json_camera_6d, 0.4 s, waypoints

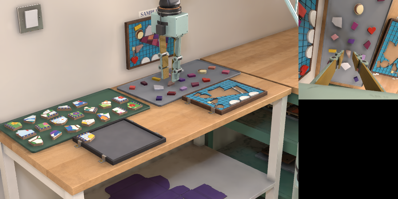R 81 -100 1936, 3 92 39, 74 24 -62, 39. Camera 723, -2 -92 -39
{"arm": {"position": [0.081, -0.100, 1.936], "rotation": [0.670, -0.309, 0.675, 0.742, 0.244, -0.624], "gripper": 0.039}}

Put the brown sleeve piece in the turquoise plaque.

{"arm": {"position": [0.081, -0.086, 1.942], "rotation": [0.670, -0.308, 0.675, 0.742, 0.248, -0.623], "gripper": 0.039}}
